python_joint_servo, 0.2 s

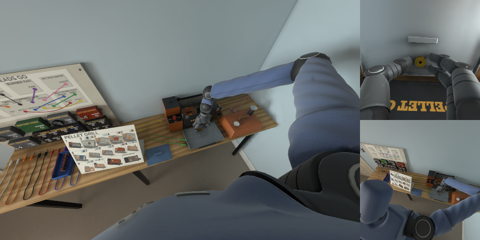R joints 84 50 -119 107 -59 -13 50, 641 -334 12, 0 1 -100, -6 100 1, 34, tips 0 -29 176, 15 27 178, -15 28 178. Torso joints 875. Base. Head -14 52. Camera 130 -27 854, 60 -15 -79, -25 -97 0
arm.servo_j([1.473, 0.881, -2.074, 1.872, -1.023, -0.223, 0.881])
arm.gripper.move(0.034)
arm.move_thumb(0.000, -0.029, 0.176)
arm.move_index(0.015, 0.027, 0.178)
arm.move_middle(-0.015, 0.028, 0.178)
torso.move(0.875)
base.move(0.000, 0.000, 0.000)
head.move(-0.251, 0.901)

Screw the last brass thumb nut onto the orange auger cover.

arm.servo_j([1.473, 0.882, -2.074, 1.872, -1.021, -0.223, 0.879])
arm.move_thumb(0.000, -0.027, 0.176)
arm.move_index(0.015, 0.025, 0.178)
arm.move_middle(-0.015, 0.026, 0.178)
base.move(0.000, 0.000, -0.001)
